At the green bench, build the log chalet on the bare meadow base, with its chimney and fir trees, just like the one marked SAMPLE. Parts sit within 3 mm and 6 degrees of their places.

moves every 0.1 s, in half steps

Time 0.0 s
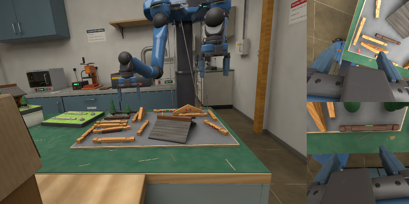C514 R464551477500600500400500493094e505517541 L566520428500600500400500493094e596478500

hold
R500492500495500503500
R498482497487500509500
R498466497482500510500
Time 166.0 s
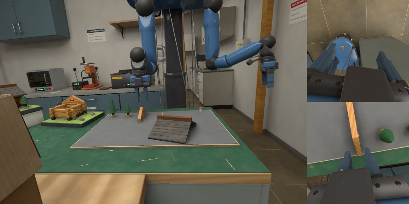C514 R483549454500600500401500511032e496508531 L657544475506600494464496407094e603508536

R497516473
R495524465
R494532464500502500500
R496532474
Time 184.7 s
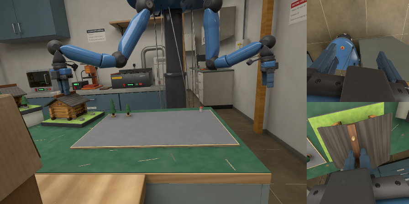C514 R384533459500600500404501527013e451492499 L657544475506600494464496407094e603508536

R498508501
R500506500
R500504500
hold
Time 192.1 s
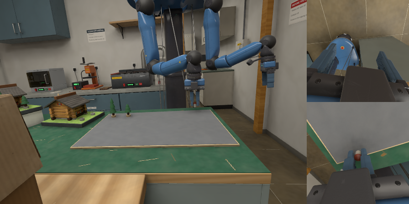C514 R551558452500600499404500526017e502507516 L657544475506600494464496407094e603508536

R402470498500528500500
R396474497501532502500
R396478497501532502500
R396478497501530502500
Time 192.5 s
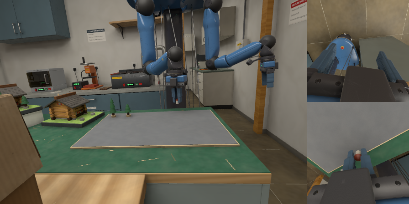C514 R526551452501600500413501550017e495508523 L657544475506600494464496407094e603508536

R396478497499530503500
R396478497499532503500
R395478498501532502500
R394478496499530503500
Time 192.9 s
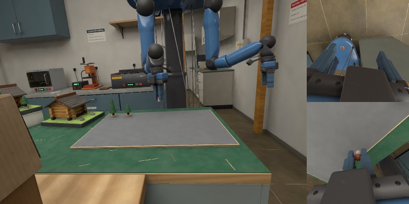C514 R503546451501600500428501569017e494508528 L657544475506600494464496407094e603508536

R395478495497530502500
R395478495495532503500
R394478493493532504500
R394478493492530503500
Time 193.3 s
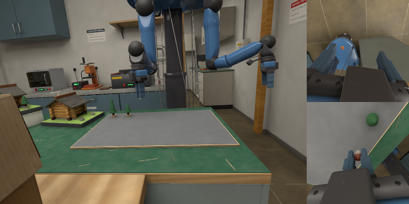C514 R482542451500600496444503583017e495508528 L657544475506600494464496407094e603508536

R394476493492530503500
R393478494493532504500
R393478494494532506500
R393478494494530506500
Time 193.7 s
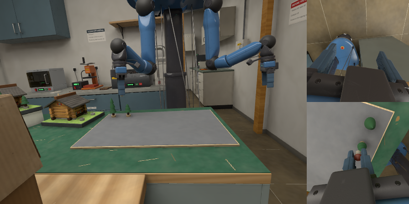C514 R456536449496599490467508594017e493508522 L657544475506600494464496407094e603508536

R393476494494530506500
R393476494494532506500
R391476495496532505500
R394478496497530502500
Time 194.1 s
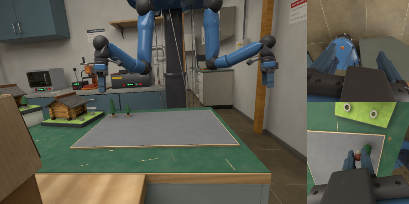C514 R433531449491599488490511599017e485507513 L657544475506600494464496407094e603508536

R394478496497530502500
R394476496498532501500
R394476496500532500500
R395476498502530499500
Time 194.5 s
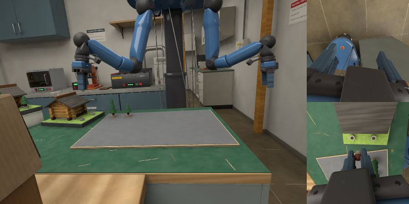C514 R409526448489599490514512598017e472503503 L657544475506600494464496407094e603508536

R395478498501530497500
R396482497503532493500
R400486499506530491500
R417496500507524489500
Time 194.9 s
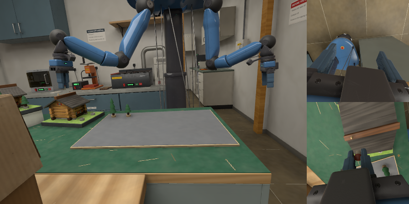C514 R387523448494600495536507593017e454493495 L657544475506600494464496407094e603508536

R441508499507518489500
R467514500506512491500
R487514501504506495500
R498508501
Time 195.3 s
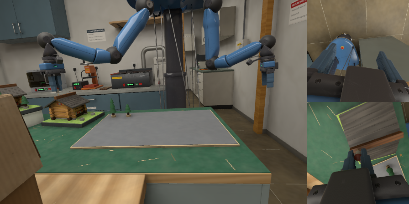C514 R380526448500600500544500590017e445486492 L657544475506600494464496407094e603508536

hold
hold
hold
R499502498
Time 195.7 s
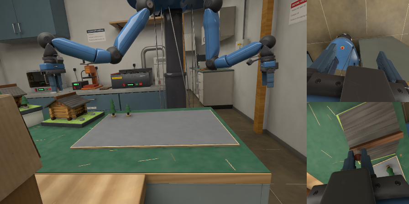C514 R381526448500600500544501590017e445486492 L657544475506600494464496407094e603508536

R500506500
R502510499
R502512499
hold
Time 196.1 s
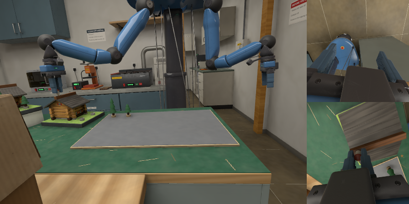C514 R381528448500600500544500590017e446486492 L657544475506600494464496407094e603508536

R501502502
hold
hold
R498504501
R499506503
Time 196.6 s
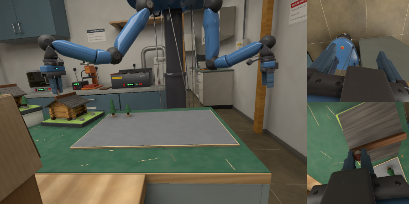C514 R381529448500600500544501590017e446487492 L657544475506600494464496407094e603508536

R501506502
R500508500
hold
hold
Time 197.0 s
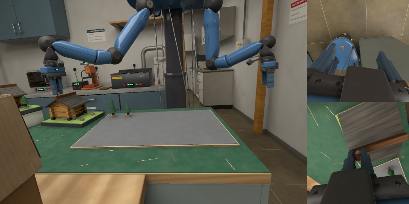C514 R381530448499600500544501590017e446487492 L657544475506600494464496407094e603508536

hold
R500502500502500499513
hold
hold
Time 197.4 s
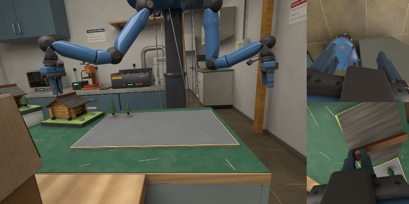C514 R381530448500600500544500590022e446487492 L657544475506600494464496407094e603508536

hold
hold
hold
R501496502
R500486500498500501500
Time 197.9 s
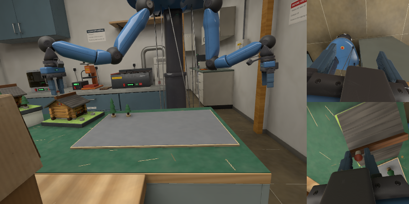C514 R381530448500600500544500590030e446487492 L657544475506600494464496407094e603508536

R501474502498500504500
R511458507492500510500
R529452512490500514500
R554476523491500513500
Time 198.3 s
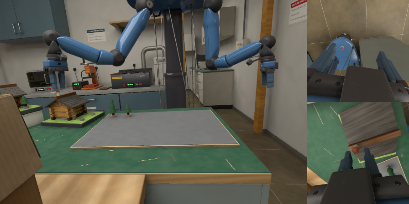C514 R383522450493600495543507590030e450491495 L657544475506600494464496407094e603508536

R580508530494500509515
R589528529496500505500
R591534525497500502500
R594538519499500498500
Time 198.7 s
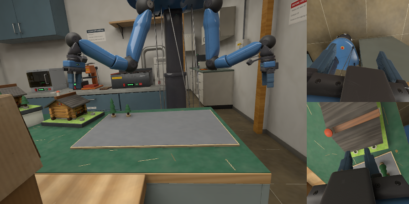C514 R402526456488599491543513589030e468501504 L657544475506600494464496407094e603508536

R593538513502500496500
R594536507503500493500
R595536502504500491500
R597538496505500492500
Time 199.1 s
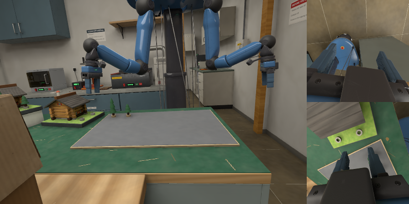C514 R423534457492599493543510590045e482506512 L657544475506600494464496407094e603508536

R592536492506500491500
R579532491506500491500
R562528490505500492500
R540520492506500494500
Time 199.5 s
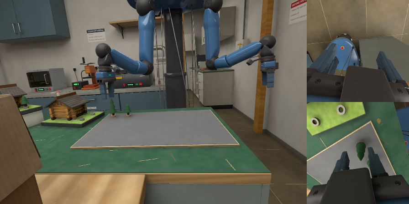C514 R441542455497600497544504590045e489507517 L657544475506600494464496407094e603508536

R521512496504498495500
R508506497
hold
hold
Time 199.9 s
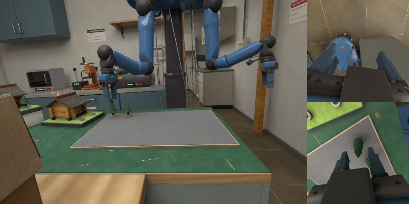C514 R444543454499600499543501590045e489507517 L657544475506600494464496407094e603508536

hold
R503510501502500499500
R502524499
R500536500
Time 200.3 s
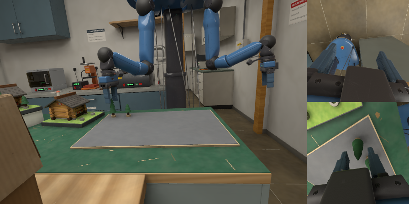C514 R444547454500600500543500590045e489508517 L657544475506600494464496407094e603508536

R500542500
R500538500
R500530500500502500486
R500520500
